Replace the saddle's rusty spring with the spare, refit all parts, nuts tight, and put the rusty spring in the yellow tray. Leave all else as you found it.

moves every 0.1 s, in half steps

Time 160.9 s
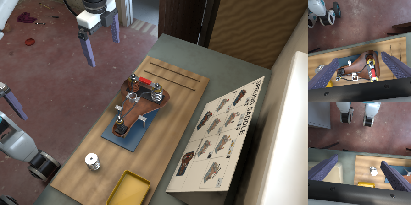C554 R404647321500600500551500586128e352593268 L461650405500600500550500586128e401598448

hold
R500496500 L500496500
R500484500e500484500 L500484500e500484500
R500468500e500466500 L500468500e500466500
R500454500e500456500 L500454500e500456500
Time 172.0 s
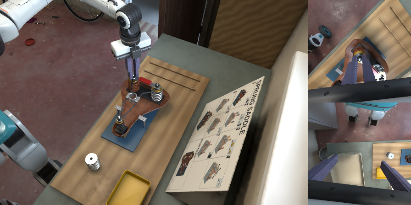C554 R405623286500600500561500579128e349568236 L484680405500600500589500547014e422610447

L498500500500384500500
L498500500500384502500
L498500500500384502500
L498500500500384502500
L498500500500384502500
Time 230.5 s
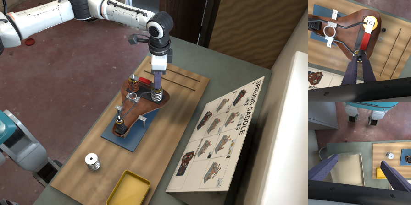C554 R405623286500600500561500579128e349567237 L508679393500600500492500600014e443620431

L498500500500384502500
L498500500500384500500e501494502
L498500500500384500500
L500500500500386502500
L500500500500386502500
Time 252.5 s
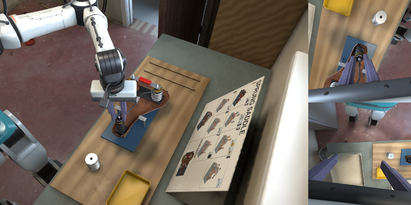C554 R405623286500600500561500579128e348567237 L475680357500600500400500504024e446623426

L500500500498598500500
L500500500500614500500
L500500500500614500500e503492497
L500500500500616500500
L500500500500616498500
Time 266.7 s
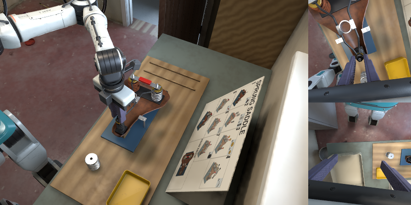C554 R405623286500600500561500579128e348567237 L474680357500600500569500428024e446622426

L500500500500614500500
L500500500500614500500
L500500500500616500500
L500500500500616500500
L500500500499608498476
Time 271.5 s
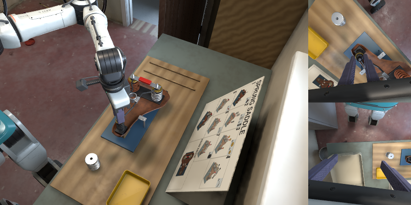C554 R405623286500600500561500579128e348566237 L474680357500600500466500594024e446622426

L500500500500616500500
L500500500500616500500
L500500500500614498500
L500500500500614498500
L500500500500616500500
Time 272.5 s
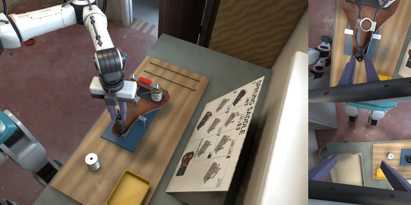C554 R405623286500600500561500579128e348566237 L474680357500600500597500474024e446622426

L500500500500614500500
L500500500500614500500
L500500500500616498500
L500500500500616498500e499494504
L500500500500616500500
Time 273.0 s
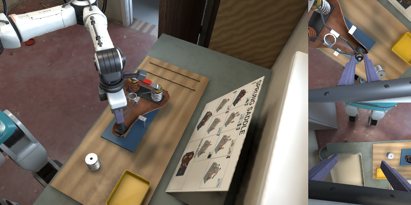C554 R405623286500600500561500579128e348567237 L474680357500600500521500402024e446622426

L500500500500614500500
L500502500500606500476
L500500500500566500500
L500498500500524500500
hold
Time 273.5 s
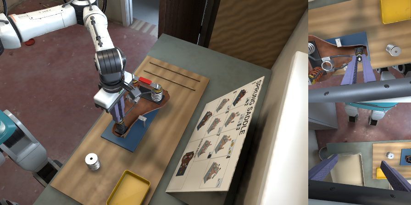C554 R405623286500600500561500579128e348567237 L474680357500600500450500413014e446622426

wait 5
L500498500
hold
hold
L500498500500452500500
L500498500500404500500
L500496500500388500500
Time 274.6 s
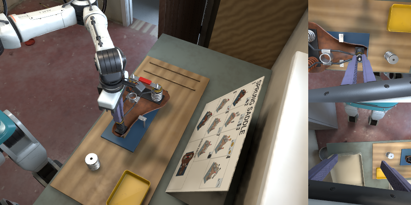C554 R405623286500600500561500579128e348567237 L474680357500600500484500401014e446622426

L500496500500386500500
L500496500500384500500
L500496500500386500500e499492504
L500496502500386500500
L500496502500386500500
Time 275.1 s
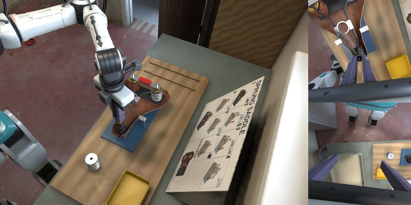C554 R405623286500600500561500579128e348567237 L474680357500600499579500439014e446621426

L500496502500386500500
L500496502500384500500
L500494502500384500500
L500494502500386502500
L498494501500386502500
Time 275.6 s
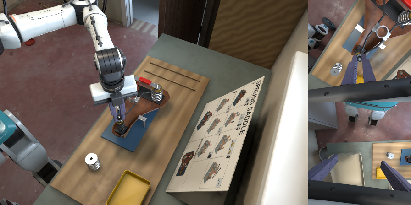C554 R405623286500600500561500579128e348567237 L475680357500600499591500542014e446622426

L498494501500386500500
L498494501500386500500
L498494501500386502500
L498494501500386502500e500494502
L498494501500386502500
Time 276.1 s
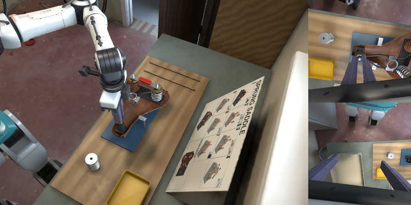C554 R405623286500600500561500579128e348566237 L475680357501600499506501600014e446622426

L498492501500386502500
L498492501500384502500
L498492500500384502500
L498492500500386502500
L498492500500386500500
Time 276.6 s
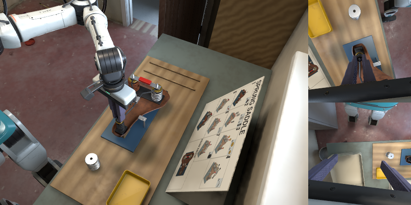C554 R405623286500600500561500579128e348566237 L475680357500600499414500552014e446622426

L498492500500394500500
L498496500500434502500
L500502500500476502500
hold
hold
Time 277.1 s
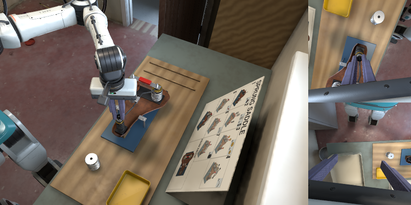C554 R405623286500600500561500579128e348566237 L474678357500600499400500503014e446622426

hold
hold
L498502500
hold
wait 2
L500480500
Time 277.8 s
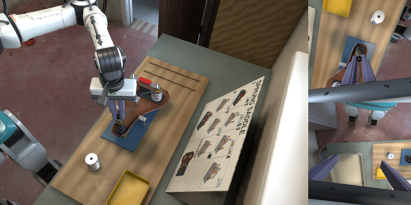C554 R405623286500600500561500579128e348566237 L474678357500600499400500503014e446622426

L498462500500506500500e505486495
L491460494500536498500
L486470490500568498500
L479482484500588500500
L476490482500596502500
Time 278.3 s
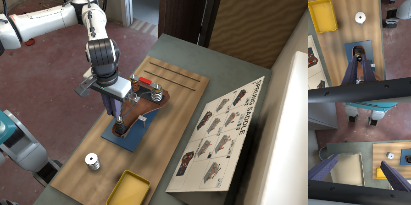C554 R405623286500600500561500579128e348567237 L471670354500600499416501554014e447621424

L474496481502600500500
L472498481502600500500
L472502481500600500500
L472506481500600500500
L476514482500600500500
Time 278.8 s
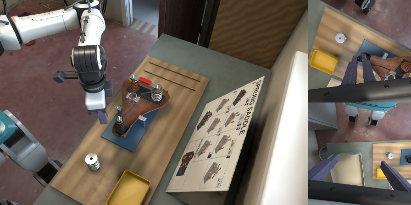C554 R405623286500600500561500579128e348567237 L464670349500600500485500599014e450622421

L479524484500600500500
L481534485500602500500e501506496
L483542487500602500500e500506498
L486554490500600500500e498512500
L488562491500600500500e498518501
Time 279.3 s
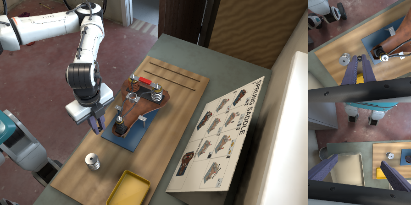C554 R405623286500600500561500579128e348566237 L459683345500600500579500562014e450625419

L489570493498600500500e496516501
L491576494498600500500e496520501
L495582495498600500500e496520499
L497586497500596498500e499520498
L498576500500580498500
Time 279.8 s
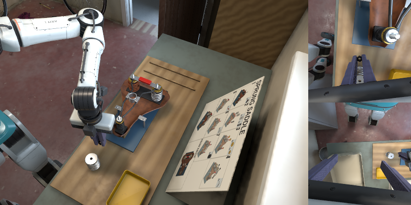C554 R405623286500600500561500579128e348567237 L457705344500600500597500475014e450631419

L500560500498560500500
L500542500498532500500
L502526500500510498513
L500512500
L500504500500500500500
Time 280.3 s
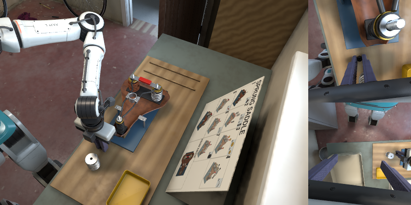C554 R405623286500600500561500579128e348567237 L457713344500600500589500455015e449634418

hold
hold
hold
L500486500
L500468500
L500440500
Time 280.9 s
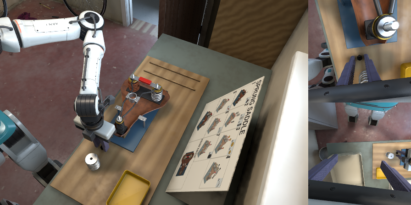C554 R405623286500600500561500579128e348567237 L457711344500600500589500455027e449633418

L502414500
L505394503
L510386509500500500494
L522386518
L538398528
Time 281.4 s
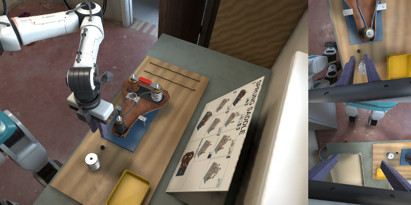C554 R405623286500600500561500579128e348567237 L460682346501600499589499455027e450625421

L558436541
L570474551
L558500541
L537508526
L517508513
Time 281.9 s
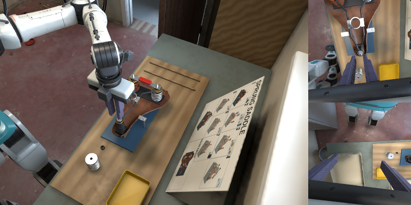C554 R405623286500600500561500579128e348567237 L474674356500600499589500455021e447621425

hold
hold
hold
L500508498
L500516498
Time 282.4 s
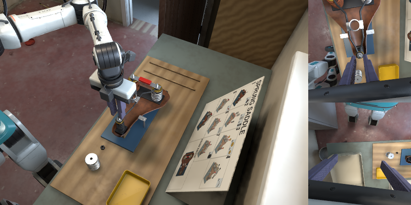C554 R405623286500600500561500579128e348567237 L474675357500600500589499455021e447621426

L500524500
L500530500
L500528500
L500520500
L500510500
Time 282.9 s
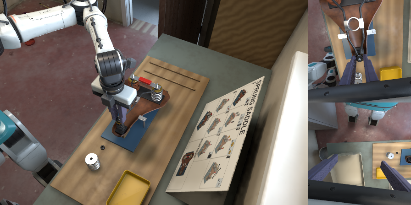C554 R405623286500600500561500579128e348567237 L474682357500600500589500455021e446623426

hold
L500502500500500500491
hold
hold
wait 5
L500492500
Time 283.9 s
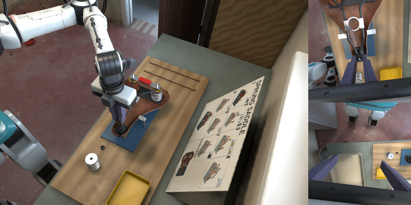C554 R405623286500600500561500579128e348567237 L474682357501600500589499455018e446623426

L500482500
L500466500e502488499
L497454495
L487456470
L476472440
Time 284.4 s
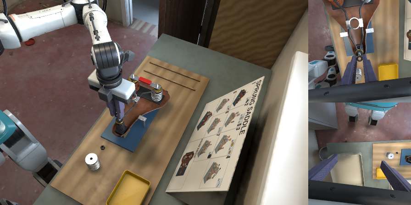C554 R405623286500600500561500579128e348567237 L473673354501600499589499455018e448621424

L472514429
L473560435
L480594456
L490608475
L495614486
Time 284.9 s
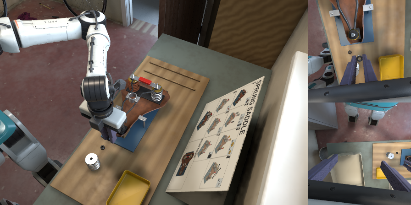C554 R405623286500600500561500579128e348567237 L467689340500600500589500455018e453629413

L498610493e494528499
L499592498e496520499
L500568500
L500546500
L500528500500500500510
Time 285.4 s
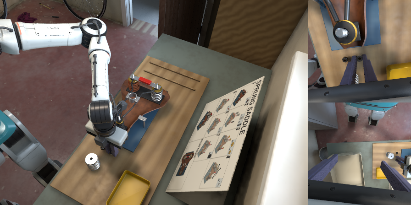C554 R405623286500600500561500579128e348567237 L467712339500600500589500455018e452635412

L500512500
L500504500
hold
hold
hold
L500486500
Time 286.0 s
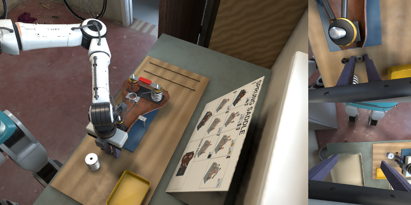C554 R405623286500600500561500579128e348567237 L467714339500600500589500455028e452636412

L500468500
L500440502
L501416502
L503400505
L504390509500500500530
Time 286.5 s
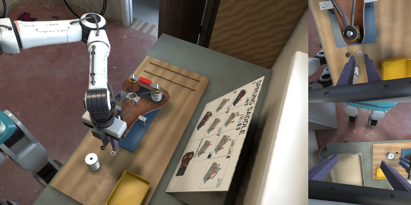C554 R405623286500600500561500579128e348567237 L467696339501600500589499455028e453631413

L508388517
L513396530
L525424556
L540454580
L546480594
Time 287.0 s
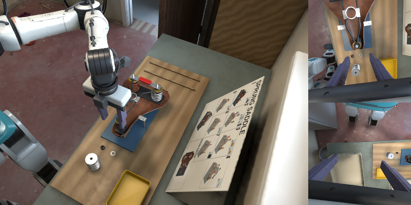C554 R405623286500600500561500579128e348567237 L473672352501600499589499455058e449622421

L549496601
L550502603
L550502603
L550502603
L549504601
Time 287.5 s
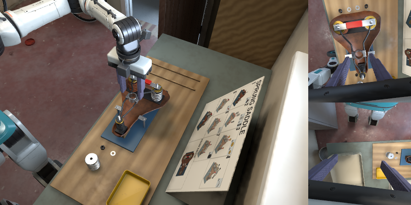C554 R405623286500600500561500579128e348567237 L486672380500600499589500455058e437616436

L546506594
L541508584
L529510559
L516510533
L507508514
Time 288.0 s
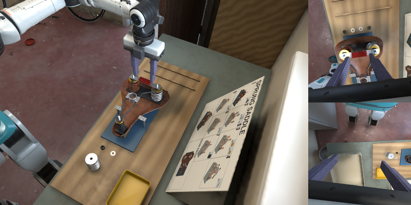C554 R405623286500600500561500579128e348567237 L496674399500600499589499455058e433613440

hold
L500500500
hold
hold
hold
L500514500
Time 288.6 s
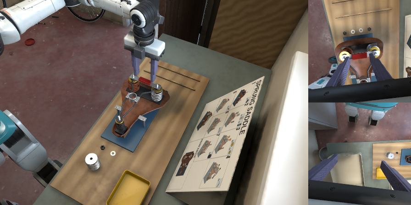C554 R405623286500600500561500579128e348567237 L496674399501600500589499455058e433613440

L500526500
L500530500500502500500
L500526500
L500516500
hold
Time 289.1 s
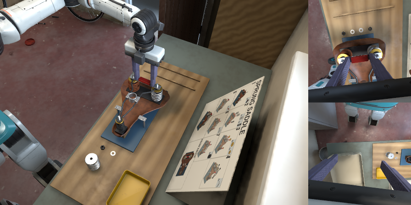C554 R405623286500600500561500579128e348567237 L496681399500600500589499454058e432613440

hold
L500500500500500500482
hold
hold
hold
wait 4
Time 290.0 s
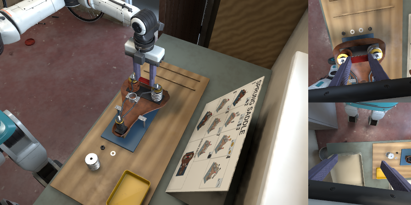C554 R405623286500600500561500579128e348567237 L496681399500600500589500454049e432613440

L500488500
L500474500
L500464498
L501462502
L511462523
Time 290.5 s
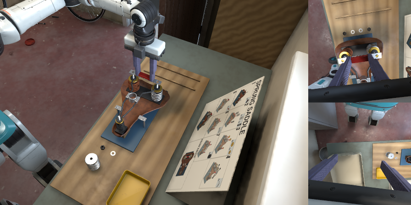C554 R405623286500600500561500579128e348567237 L496673400500600500589499454049e433613440

L523468547
L537480573
L547500590
L544534587
L536570571
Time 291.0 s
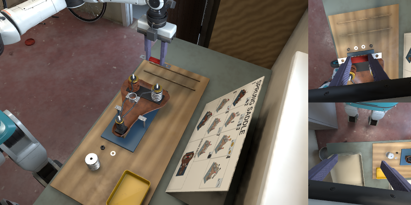C554 R405623286500600500561500579128e348567237 L506674420500600499589500455049e434614439

L525594548502498499500
L515608529
L510614517
L506610508
L501592502
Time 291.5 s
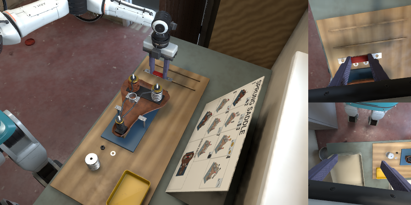C554 R405623286500600500561500579128e348567237 L510703426500600500589500455049e437618436

L500570502
L500546502
L500528500500500500510
L500514500500500500509
hold
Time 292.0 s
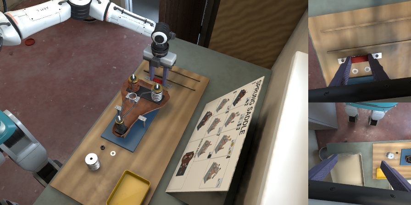C554 R405623286500600500561500579128e348567237 L510713427500600500589500455049e439622434

hold
hold
hold
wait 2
L500486498
L500466498
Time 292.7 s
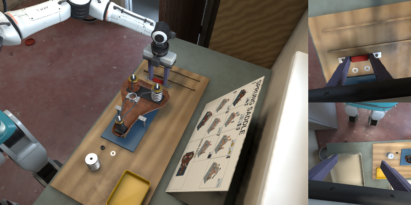C554 R405623286500600500561500579128e348567237 L510711426500600500589500455058e439621435

L499434498
L497408495
L493392486
L486388474500500500504
L474396454
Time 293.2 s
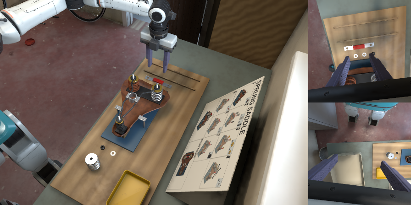C554 R405623286500600500561500579128e348567237 L507684422501600500589499455058e434615439

L465410435
L458436413
L451462399
L445484391
L443498391
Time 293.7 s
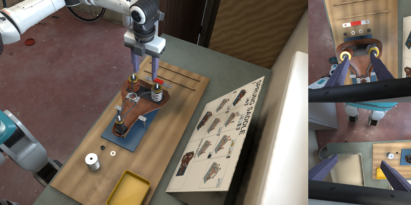C554 R405623286500600500561500579128e348567237 L495671397501600501589499455062e433613440

L446504396
L452506405
L466508430
L480510458
L491506479
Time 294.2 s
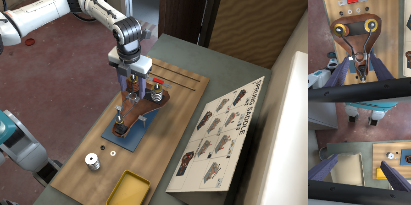C554 R405623286500600500561500579128e348567237 L485673378501600500589500455062e438617436

L496504493
hold
hold
L500508500
L500518500
L500528502
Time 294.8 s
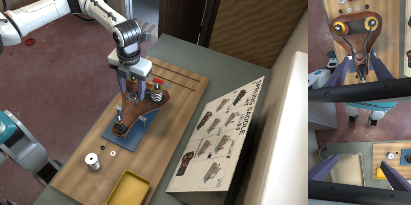C554 R405623286500600500561500579128e348567237 L485675378500600500589500455062e438617436

L500534500
L500530500
L500520500
L500510500
hold
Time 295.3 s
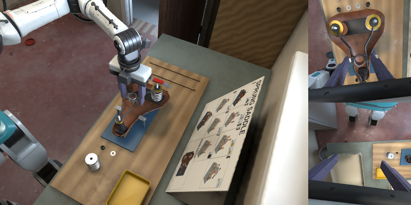C554 R405623286500600500561500579128e348567237 L485681378500600500589500455062e437617436

hold
L500500500500500500473
hold
hold
hold
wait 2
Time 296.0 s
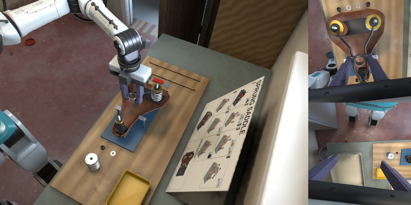C554 R405623286500600500561500579128e348567237 L485681378500600500589500455047e437617436

hold
hold
L500490500
L500480500
L500472500
L500474500
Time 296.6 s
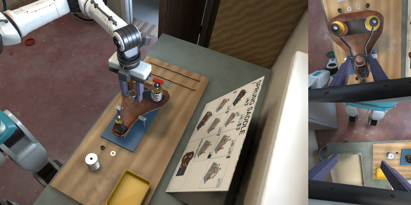C554 R405623286500600500561500579128e348567237 L485677378500600500589500455047e437617436

L500484500
hold
L500498500
hold
L500496500
L500484500
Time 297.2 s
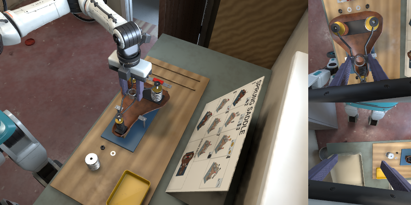C554 R405623286500600500561500579128e348567237 L485676378500600500589500455047e438617436

L501472496
L512466478
L527468457e542524455
L544480431e560530426
L555492411
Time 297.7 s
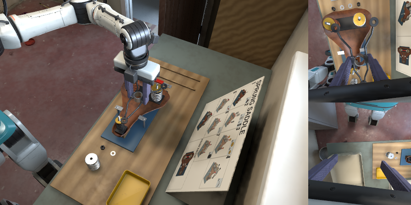C554 R405623286500600500561500579128e348567237 L491669369500600500589500455047e446621426

L560500402
L557506403
L547534419
L535568441
L523596465
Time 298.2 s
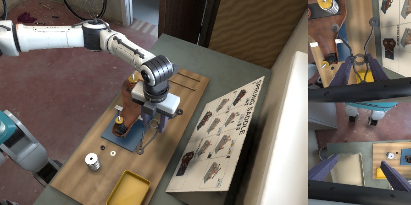C554 R405623286500600500561500579128e348567237 L504676346499600500589501455047e458628402

L513612483
L506616491
L503610497
L500590498
L500568500e497516497
